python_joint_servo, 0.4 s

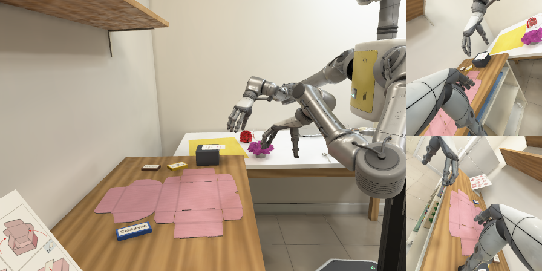R joints 41 53 -46 127 55 -56 2, 589 -103 187, 26 8 -96, 36 92 18, 104, tips 9 -10 133, 25 112 135, 6 113 135, -11 113 131. L joints 26 49 -29 142 -141 83 -143, 431 115 156, 12 -7 -99, -86 49 -14, 104, tips 9 10 133, 25 -112 135, 6 -113 135, -11 -113 131. Torso joints 795. Base. Camera 564 1178 489, 14 -96 -25, -99 -14 -5
right.servo_j([0.723, 0.918, -0.797, 2.217, 0.956, -0.983, 0.038])
right.gripper.move(0.104)
right.move_thumb(0.009, -0.010, 0.133)
right.move_index(0.025, 0.112, 0.135)
right.move_middle(0.006, 0.113, 0.135)
right.move_ring(-0.011, 0.113, 0.131)
left.servo_j([0.460, 0.853, -0.504, 2.478, -2.467, 1.448, -2.487])
left.gripper.move(0.104)
left.move_thumb(0.009, 0.010, 0.133)
left.move_index(0.025, -0.112, 0.135)
left.move_middle(0.006, -0.113, 0.135)
left.move_ring(-0.011, -0.113, 0.131)
torso.move(0.795)
base.move(0.000, 0.000, 0.000)

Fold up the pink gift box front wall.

right.servo_j([0.707, 0.898, -0.791, 2.228, 1.102, -1.117, 0.119])
right.move_middle(0.007, 0.113, 0.135)
left.move_middle(0.007, -0.113, 0.135)
